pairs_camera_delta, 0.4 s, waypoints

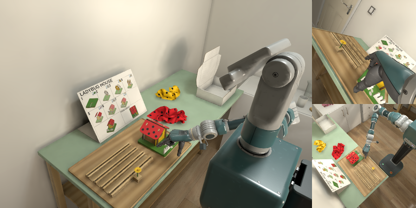R 63 224 1150, -42 73 53, -90 -42 -14, 69, tips 15 -10 124, 16 104 124, 6 44 80, -9 40 66, -21 39 59. Base. Camera 903, 7 -84 -54

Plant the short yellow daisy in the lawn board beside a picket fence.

position x=-2 y=-2 z=-4 rotation rx=+0.7 ry=-1.1 rz=-0.9 grip=+1 thumb thumb_x=+0 thumb_y=+0 thumb_z=+0 index index_x=-2 index_y=-2 index_z=+0 middle middle_x=+0 middle_y=-1 middle_z=-5 ring ring_x=+0 ring_y=+1 ring_z=+1 little little_x=+0 little_y=+0 little_z=+0 | base forward=+0 left=+0 turn_left=+0.0
